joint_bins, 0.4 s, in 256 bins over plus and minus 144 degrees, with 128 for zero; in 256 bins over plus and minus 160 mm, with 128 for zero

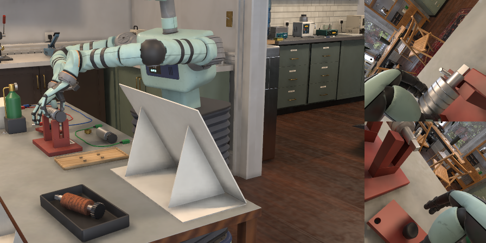R joints 60 69 -58 119 67 -85 97, 507 -220 59, 0 0 -100, 100 -4 0, 78, tips 12 -6 104, 18 85 106, 3 85 105. L joints 101 25 -83 78 83 -81 90, 584 -50 125, 2 9 -100, -97 25 0, 31, tips 11 -17 104, 18 -61 105, 3 -62 105. Torso joints 212. Base. Camera 1456 1317 496, -73 -64 -25, -66 75 0

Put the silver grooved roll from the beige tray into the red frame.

128 128 128 128 128 128 128 246 128 128 128 128 128 128 128 128 128 127 128 128 128 128 129 128 52 128 128 128 128 128 128 128 128 128 128 128 128 128
